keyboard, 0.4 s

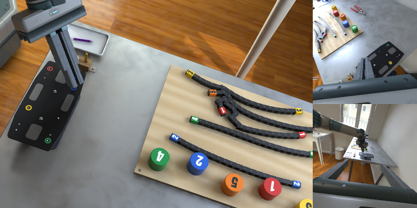R -464 596 703, 87 30 -40, -38 -12 -92, 128. L -25 759 527, 39 82 -42, -73 0 -68, 5. Camera 839, 16 83 53, 98 -19 0

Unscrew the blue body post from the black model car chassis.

L> r1 s1 q17 x5
